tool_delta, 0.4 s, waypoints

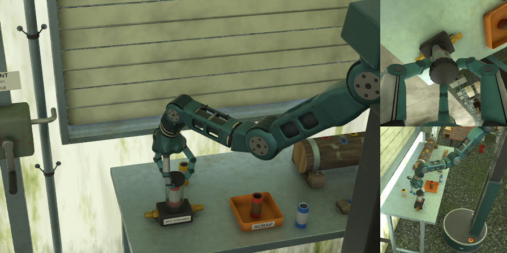R -18 1104 1474, 15 98 -14, 71 -20 -67, 55, tips 0 -36 153, 31 18 152, -31 18 152. Base. Camera 1254, 1 53 85, 100 -2 0

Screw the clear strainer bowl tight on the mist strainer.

R500501501500490546480t500526489i470483485m531483484 B500500500
